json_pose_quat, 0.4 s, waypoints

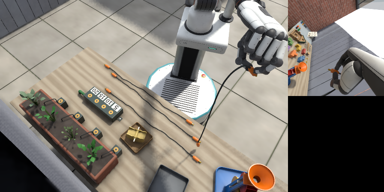R 722 158 594, 64 -5 -77, 62 62 48, 1, tips 25 49 155, 26 78 157, 9 65 87, -14 62 77, -32 60 70. Base. Camera 1199 -40 1086, -53 -13 -83, -26 96 1
{"arm": {"position": [0.722, 0.158, 0.594], "rotation": [0.317, 0.416, 0.842, 0.130], "gripper": 0.001, "thumb": [0.025, 0.049, 0.155], "index": [0.026, 0.078, 0.157], "middle": [0.009, 0.065, 0.087], "ring": [-0.014, 0.062, 0.077], "little": [-0.032, 0.060, 0.070]}, "base": [0.000, 0.000, 0.000]}

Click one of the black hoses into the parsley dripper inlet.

{"arm": {"position": [0.722, 0.159, 0.592], "rotation": [0.317, 0.415, 0.843, 0.130], "gripper": 0.000, "thumb": [0.027, 0.063, 0.149], "index": [0.028, 0.065, 0.150], "middle": [0.009, 0.064, 0.088], "ring": [-0.015, 0.061, 0.078], "little": [-0.031, 0.060, 0.071]}}
